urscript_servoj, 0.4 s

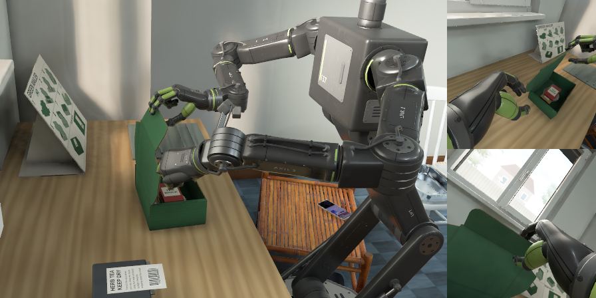R joints 67 33 -95 116 -25 -81 97, 554 -55 252, 78 6 -62, 62 4 79, 35, tips 15 22 124, 24 72 125, 7 72 125, -10 40 65, -21 39 59. L joints 65 59 -68 86 116 -51 2, 530 218 223, -23 -60 -77, -93 36 0, 28, tips 15 -25 125, 24 -68 125, 6 -69 126, -10 -40 66, -21 -39 60. Torso joints 442. Base. Camera 699 1161 739, -24 -87 -42, -97 23 7
servoj([1.1729, 0.5753, -1.6499, 2.0314, -0.4329, -1.4175, 1.6849]) # right
rq_move(162) # right
set_thumb([0.015, 0.022, 0.124]) # right
set_index([0.024, 0.072, 0.125]) # right
set_middle([0.007, 0.072, 0.125]) # right
set_ring([-0.010, 0.040, 0.065]) # right
set_little([-0.021, 0.039, 0.059]) # right
servoj([1.1345, 1.0379, -1.1822, 1.4981, 2.0256, -0.8859, 0.0344]) # left
rq_move(180) # left
set_thumb([0.015, -0.025, 0.125]) # left
set_index([0.024, -0.068, 0.125]) # left
set_middle([0.006, -0.069, 0.126]) # left
set_ring([-0.010, -0.040, 0.066]) # left
set_little([-0.021, -0.039, 0.060]) # left
set_torso([0.442])
set_base([0.000, 0.000, 0.0000])

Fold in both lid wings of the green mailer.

servoj([1.3113, 0.5761, -1.4959, 2.0564, 0.0993, -1.4124, 1.4807]) # right
rq_move(163) # right
set_index([0.024, 0.071, 0.126]) # right
set_ring([-0.010, 0.040, 0.066]) # right
set_little([-0.021, 0.039, 0.060]) # right
rq_move(179) # left
set_index([0.024, -0.069, 0.126]) # left
set_base([0.000, 0.000, -0.0001])
